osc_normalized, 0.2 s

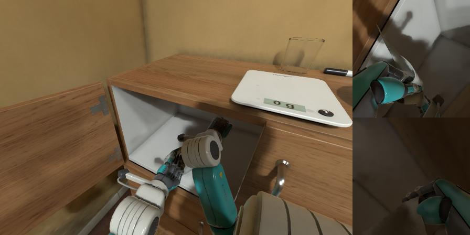R 222 -443 665, -1 -67 -75, -6 -75 66, 0, tips 9 31 80, 13 36 83, 2 36 82, -8 30 80, -18 32 72. L 288 -305 657, 5 -91 41, -10 41 91, 0, tips 10 -29 83, 14 -35 83, 3 -30 83, -8 -28 80, -18 -30 72. Head -60 33. Camera 154 -79 939, 42 -72 -55, -87 -50 0

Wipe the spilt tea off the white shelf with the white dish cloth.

[-0.100, 0.044, -0.115, 0.017, 0.008, -0.055, 1.00, 0.000, 0.000, 0.000, 0.000, 0.000, 0.000, 0.000, 0.000, 0.000, 0.000, 0.000, 0.000, 0.000, 0.000, 0.000, -0.095, 0.042, -0.107, 0.024, -0.002, 0.001, 1.00, 0.000, 0.000, 0.000, 0.000, 0.000, 0.000, 0.000, 0.000, 0.000, 0.000, 0.000, 0.000, 0.000, 0.000, 0.000, 0.000, 0.000]
